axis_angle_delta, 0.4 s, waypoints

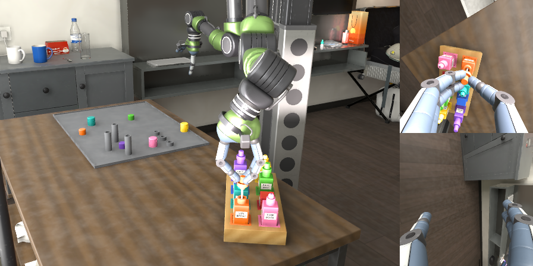R 225 -539 121, 26 -58 -77, 31 -71 63, 126, tips 0 -75 146, 12 74 147, -12 74 147. L 227 793 146, -11 -1 -99, 99 -13 -10, 4, tips 0 11 145, 12 -10 146, -12 -10 146. Base. Camera 430 1627 574, -12 -92 -36, -99 12 2

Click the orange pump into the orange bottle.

left position: 0.0 0.0 -2.7; rotation: 0.86 -0.49 0.11 0.1; gripper: 0.0; thumb: 0.0 -0.4 -0.1; index: 0.0 0.2 -0.1; middle: 0.0 0.3 -0.1
base: 0.0 0.0 0.0
